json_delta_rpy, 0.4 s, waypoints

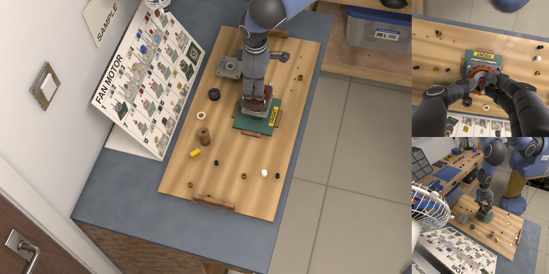R 529 -739 154, 0 0 -100, 56 83 0, 14, tips 0 -18 176, 15 18 178, -15 18 178. Base. Camera 862 11 1330, -11 -49 -87, -92 37 -10

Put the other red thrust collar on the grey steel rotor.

{"arm": {"position": {"x": -3.0, "y": -5.0, "z": 51.6}, "rotation": {"roll": 0.0, "pitch": 0.1, "yaw": -2.0}, "grip": 0.15, "thumb": {"thumb_x": 0.0, "thumb_y": -5.4, "thumb_z": 1.2}, "index": {"index_x": 0.0, "index_y": 2.0, "index_z": 0.0}, "middle": {"middle_x": 0.0, "middle_y": 1.3, "middle_z": 0.0}}}
